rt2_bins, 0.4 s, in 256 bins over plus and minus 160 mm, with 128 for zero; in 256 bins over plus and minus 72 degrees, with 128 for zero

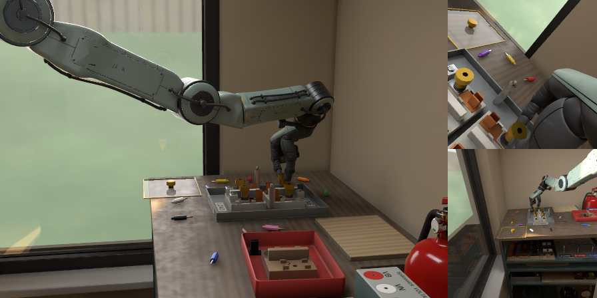R 724 274 83, 0 0 -100, -20 98 0, 11, tips 19 35 148, 21 75 150, 9 54 76, -13 51 68. Base. Camera 219 -1144 500, 22 95 -22, 97 -23 0

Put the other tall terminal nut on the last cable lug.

0 128 128 124 128 128 124 255 128 128 128 128 128 128 128 128 128 128 128 128 128 128 128
